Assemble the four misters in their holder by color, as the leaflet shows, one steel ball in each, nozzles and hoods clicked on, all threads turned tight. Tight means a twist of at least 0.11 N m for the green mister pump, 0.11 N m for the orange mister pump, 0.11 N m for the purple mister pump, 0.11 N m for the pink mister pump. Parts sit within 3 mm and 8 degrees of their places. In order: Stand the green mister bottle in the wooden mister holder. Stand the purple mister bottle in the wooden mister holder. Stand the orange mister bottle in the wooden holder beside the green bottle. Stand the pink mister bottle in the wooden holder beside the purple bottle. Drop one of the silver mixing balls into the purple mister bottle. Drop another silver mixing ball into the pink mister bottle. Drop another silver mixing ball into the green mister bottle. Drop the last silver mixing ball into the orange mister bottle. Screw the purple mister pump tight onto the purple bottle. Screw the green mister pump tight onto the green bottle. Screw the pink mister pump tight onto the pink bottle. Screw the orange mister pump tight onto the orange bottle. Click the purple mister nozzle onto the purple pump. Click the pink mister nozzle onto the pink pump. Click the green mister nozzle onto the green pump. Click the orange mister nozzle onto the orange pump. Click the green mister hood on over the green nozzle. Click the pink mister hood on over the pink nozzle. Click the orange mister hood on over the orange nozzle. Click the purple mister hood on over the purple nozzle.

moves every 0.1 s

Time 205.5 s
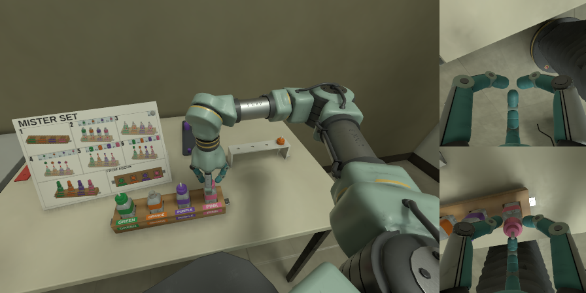C540 R494615339500600500591500459037t500473647i523513647m477513647e564555345 L392593266500600500593500535015t500516632i514492632m486492632e362551205

R501498500500427500500m500501500
R501498500500427500500
R501499499500427500500
R500499499500427500500
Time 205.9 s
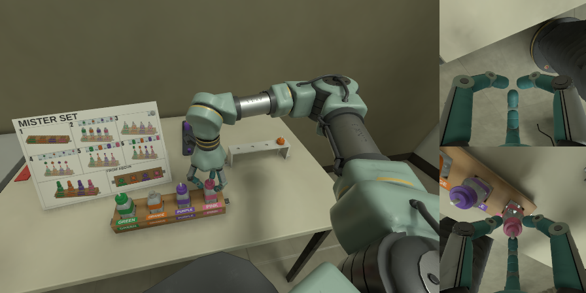C540 R494615339500600500592500539038t500473647i523513647m477514647e564550345 L392593266500600500593500535015t500516632i514492632m486492632e362551205

R500499499500431500500
R500498499500450500500
R501498500500472500500
hold
